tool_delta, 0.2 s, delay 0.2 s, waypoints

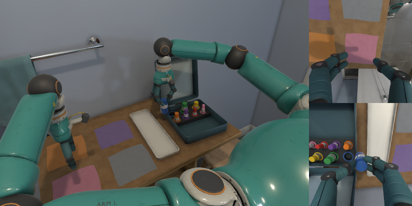R 19 462 745, -1 100 0, -90 0 -44, 18, tips 0 -18 145, 12 16 146, -12 18 147. L -280 452 428, -1 100 -1, 47 0 -88, 59, tips 0 39 145, 12 -38 147, -12 -38 146. Camera 593, -3 54 84, 100 5 0

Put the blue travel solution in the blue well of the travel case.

R484453505501500500486t500512496i500491497m500488496 L500499500500500500499t500500500i500500500m500500500
